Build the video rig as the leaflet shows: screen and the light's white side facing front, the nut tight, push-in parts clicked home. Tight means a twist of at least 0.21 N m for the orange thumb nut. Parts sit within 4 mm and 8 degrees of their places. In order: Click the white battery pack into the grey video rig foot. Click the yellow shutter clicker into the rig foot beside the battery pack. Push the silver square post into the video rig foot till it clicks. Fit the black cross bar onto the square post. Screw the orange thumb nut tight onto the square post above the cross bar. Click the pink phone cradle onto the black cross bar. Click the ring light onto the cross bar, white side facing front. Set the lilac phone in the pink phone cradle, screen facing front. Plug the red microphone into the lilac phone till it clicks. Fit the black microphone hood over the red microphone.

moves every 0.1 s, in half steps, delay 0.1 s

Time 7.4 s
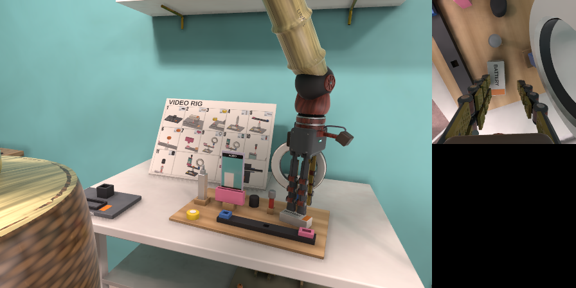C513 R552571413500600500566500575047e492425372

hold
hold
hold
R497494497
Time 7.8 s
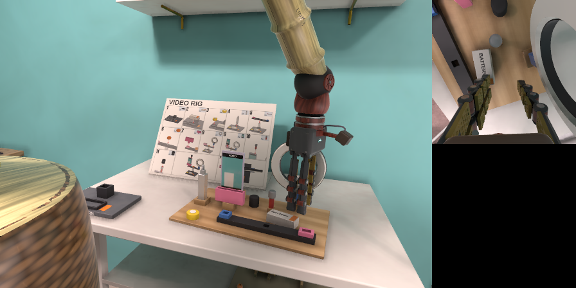C513 R552571413500600500566500575047e492425372

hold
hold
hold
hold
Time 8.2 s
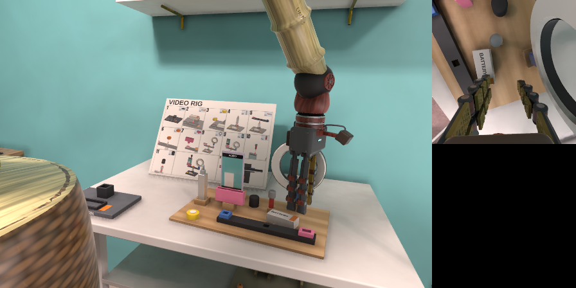C513 R552571413500600500566500575047e492425371

R479490502499498497500
R460486502497496495500
R438488504492492491500
R432498504489488488500
R442516505491490489500
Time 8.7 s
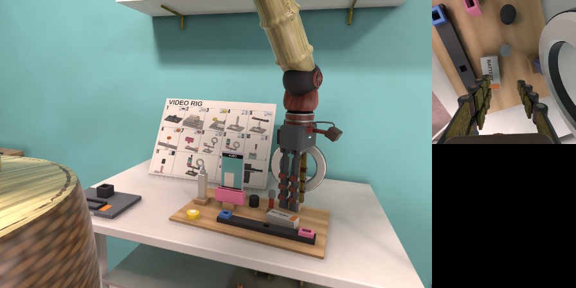C513 R542570413506600496562500578047e484420374

R460530502494494494500
R479536500
R492532498
R499516497
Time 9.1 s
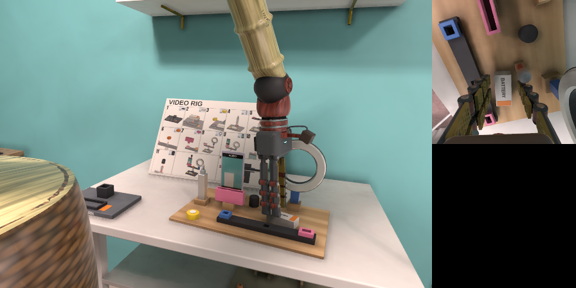C513 R537576414508599493560501580047e483423377

hold
hold
R496496499501500498472
hold
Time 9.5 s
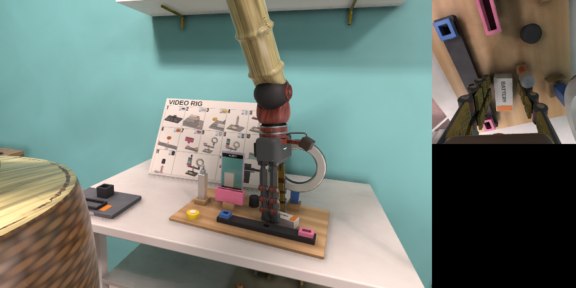C513 R537577413508599493560500580047e483424377

hold
R498496499
hold
hold
